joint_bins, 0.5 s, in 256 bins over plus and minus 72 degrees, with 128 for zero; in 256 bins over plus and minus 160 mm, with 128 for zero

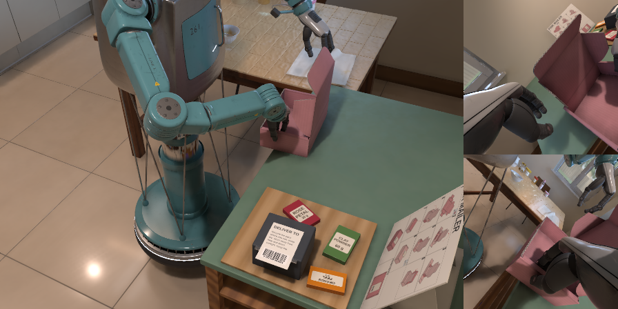R joints 58 38 -76 97 83 -54 -41, 417 -80 855, 0 0 -100, 1 100 0, 5, tips 15 34 124, 22 53 126, 4 55 125. L joints 57 56 -63 136 35 -81 62, 432 185 991, 7 -1 -100, -98 18 -7, 22, tips 16 -28 124, 21 -66 125, 5 -65 125. Torso joints 344. Base. Camera 832 -1138 1780, -36 66 -66, 89 46 -2

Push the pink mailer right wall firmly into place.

133 123 134 100 148 115 92 0 128 128 128 128 128 128 128 128 128 128 128 128 128 128 128 128 58 128 128 128 128 128 128 128 128 128 128 128 128 128
